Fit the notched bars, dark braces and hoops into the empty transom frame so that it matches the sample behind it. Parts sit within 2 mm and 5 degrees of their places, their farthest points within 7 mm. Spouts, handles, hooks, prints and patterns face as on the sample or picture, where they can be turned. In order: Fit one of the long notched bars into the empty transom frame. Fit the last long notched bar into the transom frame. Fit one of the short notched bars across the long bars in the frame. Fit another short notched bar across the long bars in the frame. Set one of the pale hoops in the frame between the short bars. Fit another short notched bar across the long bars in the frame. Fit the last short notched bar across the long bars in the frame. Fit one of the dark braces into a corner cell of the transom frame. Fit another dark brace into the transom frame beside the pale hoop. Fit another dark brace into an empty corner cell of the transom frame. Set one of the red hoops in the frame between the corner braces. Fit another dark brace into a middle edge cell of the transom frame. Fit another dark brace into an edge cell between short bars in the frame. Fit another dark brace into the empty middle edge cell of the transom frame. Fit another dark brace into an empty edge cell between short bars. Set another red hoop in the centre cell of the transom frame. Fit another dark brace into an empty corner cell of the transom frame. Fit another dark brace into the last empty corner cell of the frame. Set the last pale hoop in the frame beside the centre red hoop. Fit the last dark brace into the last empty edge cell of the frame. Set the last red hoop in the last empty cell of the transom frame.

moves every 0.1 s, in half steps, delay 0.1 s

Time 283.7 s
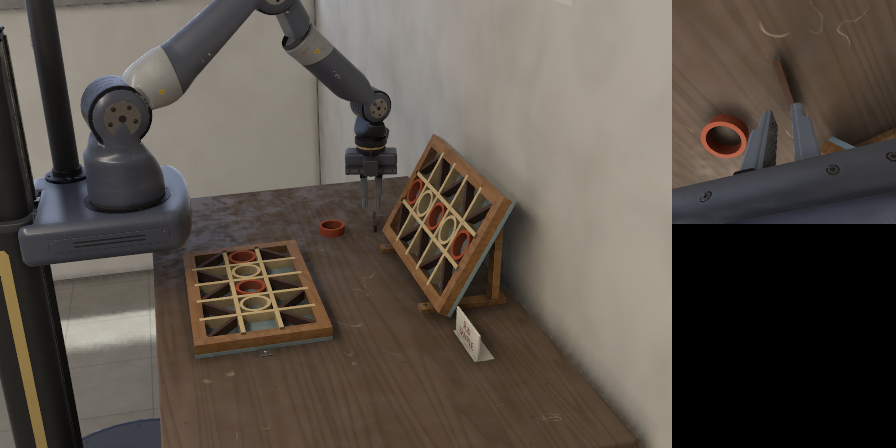C523 R518669675500600500600500496017e468547651

R501500502
R498498499500498500500
hold
hold
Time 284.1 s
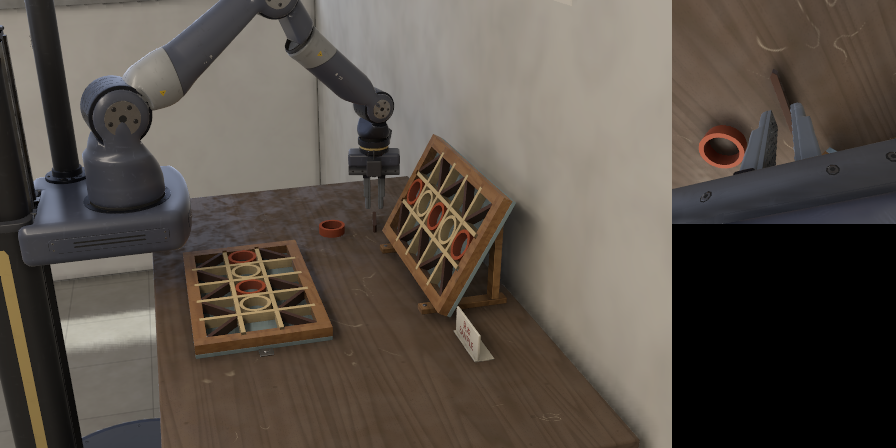C523 R519670676500600500600500497017e469548652

hold
hold
hold
R499496496
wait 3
R498518499500500500505
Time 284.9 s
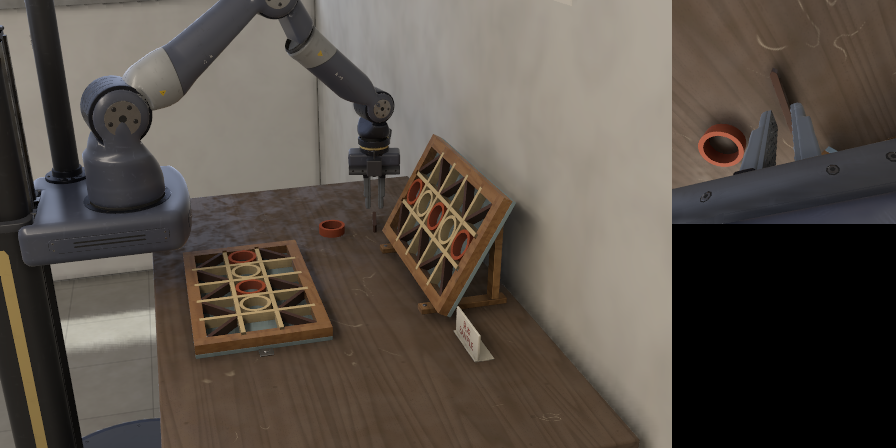C523 R519669676500600500600500497017e469548652

R498536499500498500500
R498540499
R499534498500498500500
R499524498
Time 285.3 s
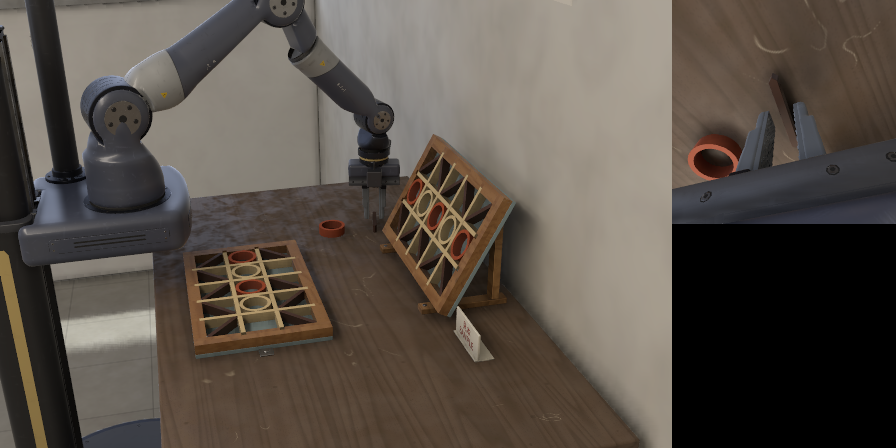C523 R519677676500600500600500498022e471552653

R499514498
R498506499
hold
hold
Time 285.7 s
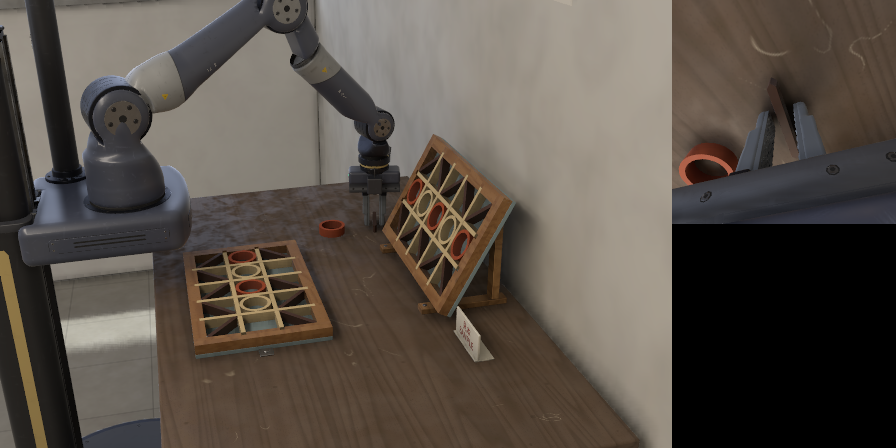C523 R519680676500600500600500498022e472555654

hold
R499498498502500499478
hold
hold
hold
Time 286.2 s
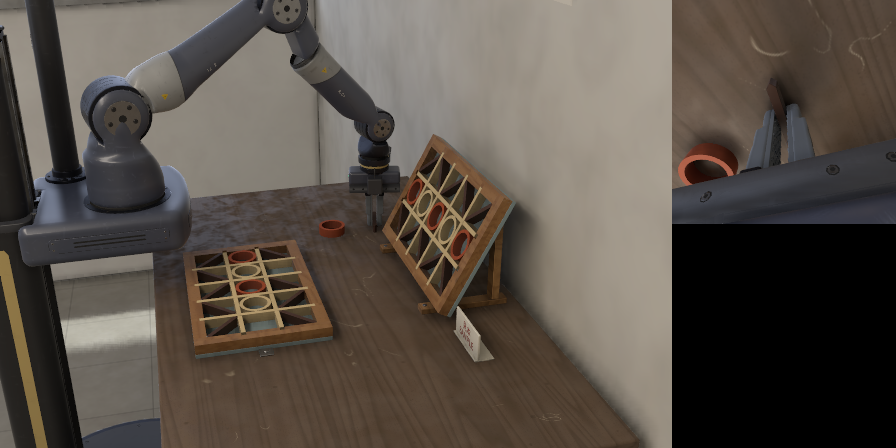C523 R519680676500600500600500498008e472555653

hold
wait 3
R498482499
R494466493
R481458476500502500500
